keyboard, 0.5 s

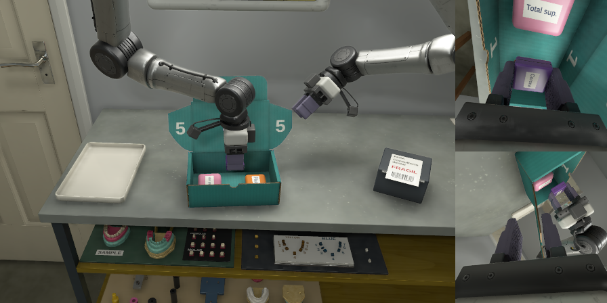R 197 541 983, -70 61 -36, 11 -41 -91, 30. L 16 602 846, 0 100 0, -5 0 100, 44. Base. Camera 704, 0 57 83, 100 0 0

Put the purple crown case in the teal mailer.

L> f50 x6
